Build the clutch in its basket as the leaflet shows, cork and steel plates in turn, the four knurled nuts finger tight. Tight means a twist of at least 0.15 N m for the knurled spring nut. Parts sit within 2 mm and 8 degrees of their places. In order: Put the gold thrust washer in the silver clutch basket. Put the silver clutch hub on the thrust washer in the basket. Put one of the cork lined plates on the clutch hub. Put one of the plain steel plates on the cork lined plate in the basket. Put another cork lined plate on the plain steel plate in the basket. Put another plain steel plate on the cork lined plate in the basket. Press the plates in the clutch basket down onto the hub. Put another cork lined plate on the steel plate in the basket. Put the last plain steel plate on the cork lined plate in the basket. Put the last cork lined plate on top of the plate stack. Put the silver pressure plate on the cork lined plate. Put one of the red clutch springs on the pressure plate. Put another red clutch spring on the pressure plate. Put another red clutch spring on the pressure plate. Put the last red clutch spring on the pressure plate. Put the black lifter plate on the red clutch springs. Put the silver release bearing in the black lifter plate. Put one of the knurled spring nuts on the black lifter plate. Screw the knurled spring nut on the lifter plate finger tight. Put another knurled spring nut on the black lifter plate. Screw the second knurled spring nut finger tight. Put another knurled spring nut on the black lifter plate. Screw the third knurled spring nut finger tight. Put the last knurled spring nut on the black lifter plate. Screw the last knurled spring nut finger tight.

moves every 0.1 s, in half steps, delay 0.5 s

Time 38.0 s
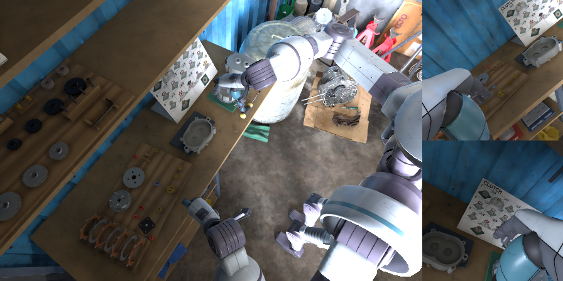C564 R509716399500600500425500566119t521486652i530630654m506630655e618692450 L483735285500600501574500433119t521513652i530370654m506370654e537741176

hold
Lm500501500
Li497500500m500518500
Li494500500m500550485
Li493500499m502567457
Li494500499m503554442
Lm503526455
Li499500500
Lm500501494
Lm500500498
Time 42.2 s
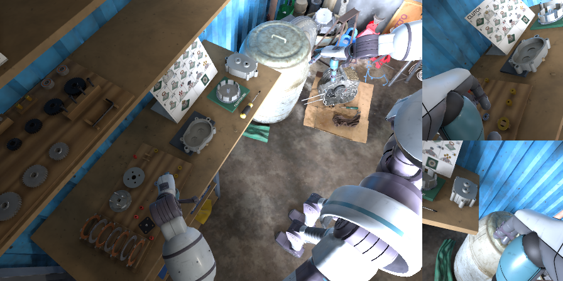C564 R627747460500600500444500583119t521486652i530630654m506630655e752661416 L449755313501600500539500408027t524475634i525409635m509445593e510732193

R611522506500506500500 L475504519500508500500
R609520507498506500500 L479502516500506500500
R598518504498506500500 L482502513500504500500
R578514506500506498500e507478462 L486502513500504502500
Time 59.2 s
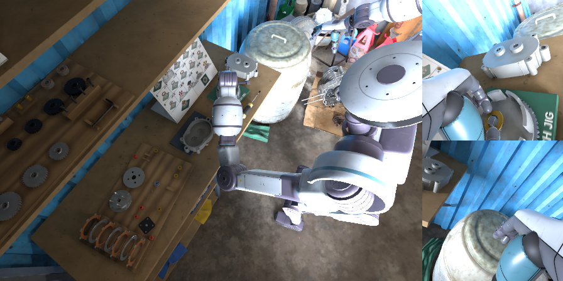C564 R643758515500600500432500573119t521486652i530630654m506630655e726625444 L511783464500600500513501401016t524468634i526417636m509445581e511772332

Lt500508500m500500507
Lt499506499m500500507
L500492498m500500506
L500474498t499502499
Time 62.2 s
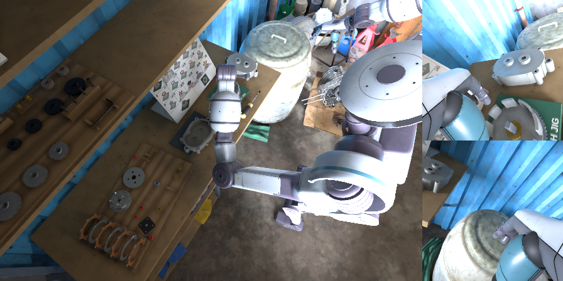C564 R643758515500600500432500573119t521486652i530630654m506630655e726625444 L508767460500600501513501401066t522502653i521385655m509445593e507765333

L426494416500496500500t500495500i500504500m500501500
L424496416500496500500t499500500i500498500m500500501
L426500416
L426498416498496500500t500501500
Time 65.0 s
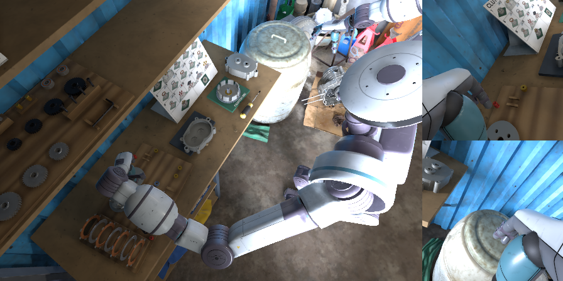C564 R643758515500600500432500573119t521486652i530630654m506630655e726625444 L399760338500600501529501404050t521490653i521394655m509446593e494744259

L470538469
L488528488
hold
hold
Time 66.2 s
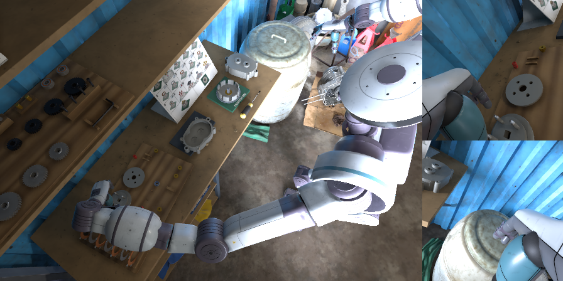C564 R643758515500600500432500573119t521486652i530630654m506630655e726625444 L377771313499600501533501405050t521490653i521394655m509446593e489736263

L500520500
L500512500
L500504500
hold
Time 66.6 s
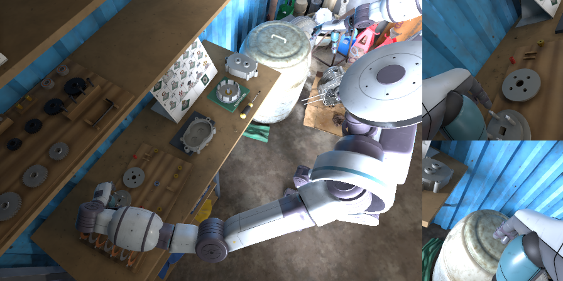C564 R643758515500600500432500573119t521486652i530630654m506630655e726625444 L377777313500600501533501405050t521490653i521394655m509446593e490738264

hold
Lt500496500i500502500
Lt500495500i500504500
Lt500495500
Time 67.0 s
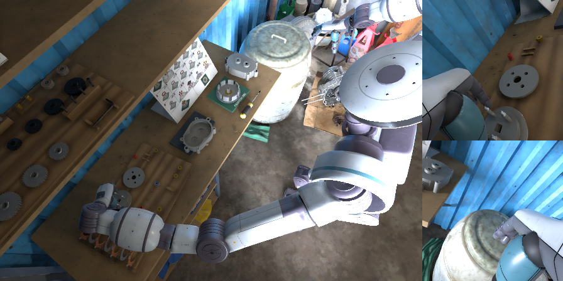C564 R643758515500600500432500573119t521486652i530630654m506630655e726625444 L377781313500600501533501405050t521490653i521394655m509446593e490739263

Lt500495500i500504500
Lt500496500i500504500
Lt500496500i500504500
Lt500501500i500505500
Lt500501500i500501500
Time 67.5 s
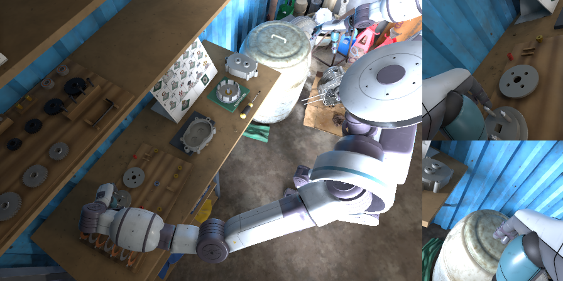C564 R643758515500600500432500573119t521486652i530630654m506630655e726625444 L377781313499600501533501405045t521487653i521397655m509446593e490739263

Lt500491499i501509499m500500498
Lt501481498i502517498m500501496
L500500500t502475496i503523496
Lm500500496
L500496500t502475496i503524496m500500496
L500490500m500500496
L500482500m500500496
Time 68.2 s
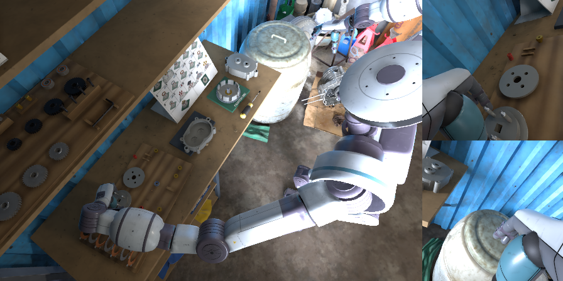C564 R643758515500600500432500573119t521486652i530630654m506630655e726625444 L377781313499600501533501405040t521484653i521402655m509445593e490739263

L500476500m500500496
L500470500
L502464500m500500496
L500470500
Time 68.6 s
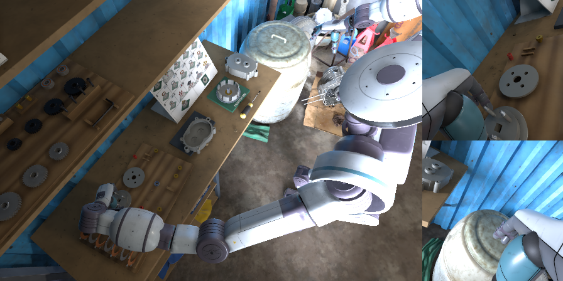C564 R643758515500600500432500573119t521486652i530630654m506630655e726625444 L377781313500600501533501405037t522482653i522403655m509446588e490739263

L500484500
Lm500499498
hold
hold
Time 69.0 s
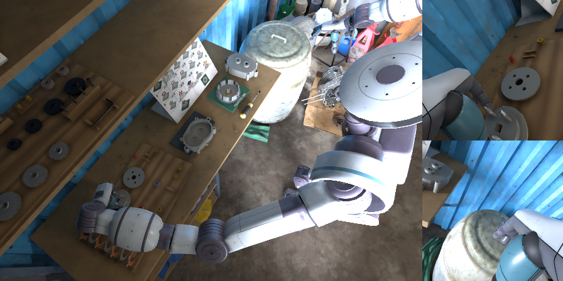C564 R643758515500600500432500573119t521486652i530630654m506630655e726625444 L377778313500600501533501405037t522482653i522403655m509446583e490738263

L505476503
L512452510
L528430529
L545428549500502500500
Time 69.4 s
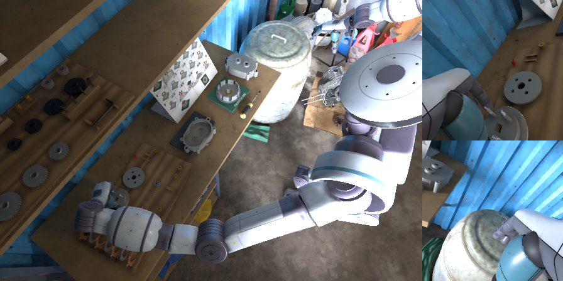C564 R643758515500600500432500573119t521486652i530630654m506630655e726625444 L377774313499600501533501405037t522482653i522403655m509446580e489736263

L559438568500504500500
L569452577500504500500
L574466582500504500500e512520490
L576474584502504498500e511520494
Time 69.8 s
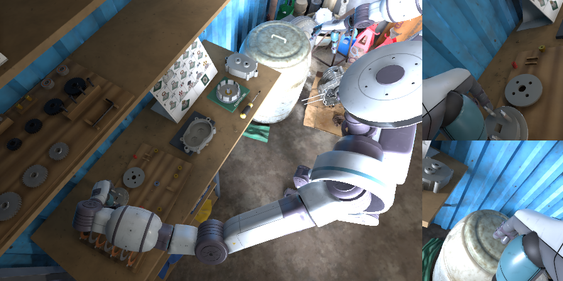C564 R643758515500600500432500573119t521486652i530630654m506630655e726625444 L378769314499600501533501405037t522482653i522403655m509445579e489736262

L577480586502504498500e509520502
L579488587502504498500e508524509
L577488588502504500500
L579494587502504498500
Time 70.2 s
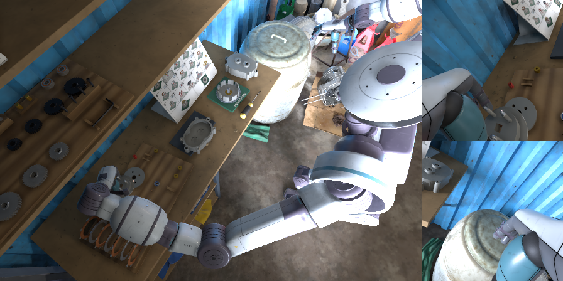C564 R643758515500600500432500573119t521486652i530630654m506630655e726625444 L389757326498600500531501405037t522482653i522403655m509445579e491738259

L577496588500504498500
L577498588500504498500
L577498588502504500500
L579498587502504500500
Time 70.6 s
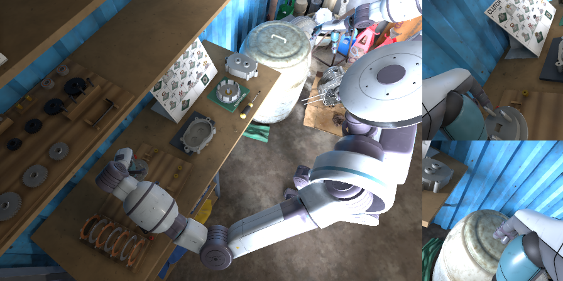C564 R643758515500600500432500573119t521486652i530630654m506630655e726625444 L405753344498600500529501404037t522482653i522403655m509445579e494743258

L579498587
L577496586500504500500
L577498586
L577498588
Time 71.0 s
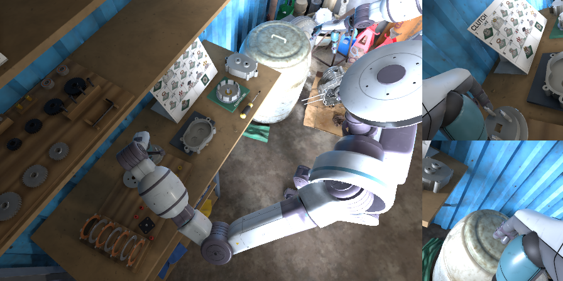C564 R643758515500600500432500573119t521486652i530630654m506630655e726625444 L421752362499600500526500403037t522482653i522403655m509445579e494747263

L577498588502504498500
L579496587
L579498585500504500500
L579498587
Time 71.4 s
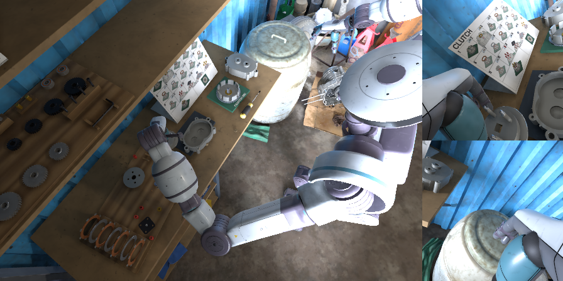C564 R643758515500600500432500573119t521486652i530630654m506630655e726625444 L438752380498600500524501403037t522482653i522403655m509445579e494752271

L577498588502504500500
L577496588
L577498586500504500500
L577500586
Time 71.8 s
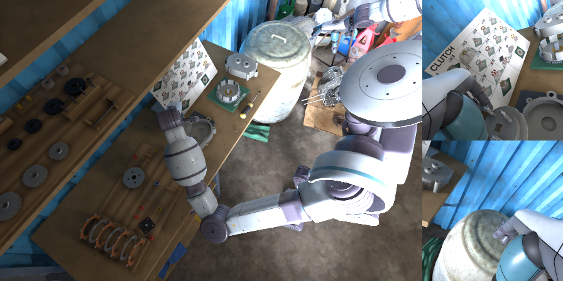C564 R643758515500600500432500573119t521486652i530630654m506630655e726625444 L454752398499600500522501402037t522482653i522403655m509445579e494755282

L577500586500504502500
L579502585
L579504585502504500500
L577508586502504500500
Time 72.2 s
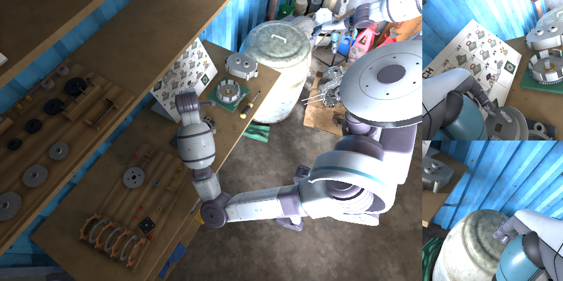C564 R643758515500600500432500573119t521486652i530630654m506630655e726625444 L470752416499600501520501402037t522482653i522403655m509445579e494757296

L577512586500504500500
L577518586500504500500
L574526580
L564536572502502502500
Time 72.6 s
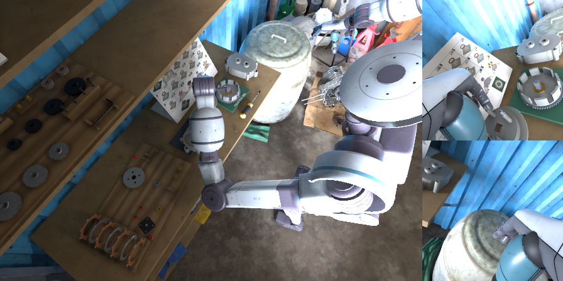C564 R643758515500600500432500573119t521486652i530630654m506630655e726625444 L486753434498600500517501402037t522482653i522403655m509445579e496758312

L546542553
L528542529502502500500
L510526510e506510499
hold
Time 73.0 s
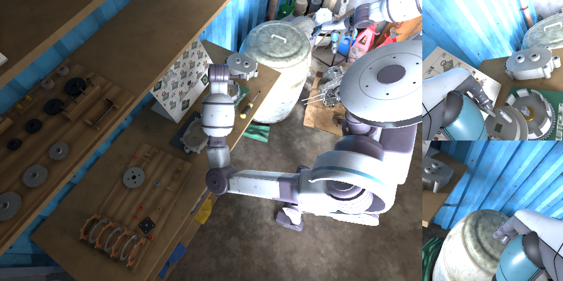C564 R643758515500600500432500573119t521486652i530630654m506630655e726625444 L500755449499600500515500401037t522482653i522403655m509445579e501759328

L500498498
hold
hold
hold
